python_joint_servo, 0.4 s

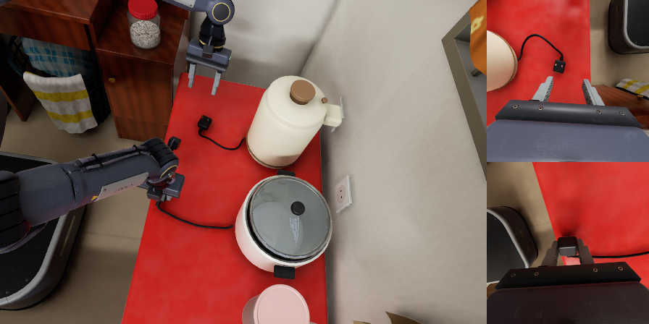R joints -13 80 18 62 -44 53 -33, 550 65 34, 0 7 -100, 99 -14 -1, 35. L joints 31 64 25 43 -25 79 -111, 609 367 137, -4 -33 -94, -99 14 0, 58. Torso joints 292. Camera 635 -252 850, 14 48 -87, 98 8 20
right.servo_j([-0.231, 1.397, 0.316, 1.087, -0.760, 0.920, -0.581])
right.gripper.move(0.035)
left.servo_j([0.535, 1.112, 0.441, 0.747, -0.429, 1.379, -1.935])
left.gripper.move(0.058)
torso.move(0.292)

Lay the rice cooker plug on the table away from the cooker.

right.servo_j([-0.233, 1.375, 0.324, 1.077, -0.751, 0.944, -0.593])
right.gripper.move(0.000)
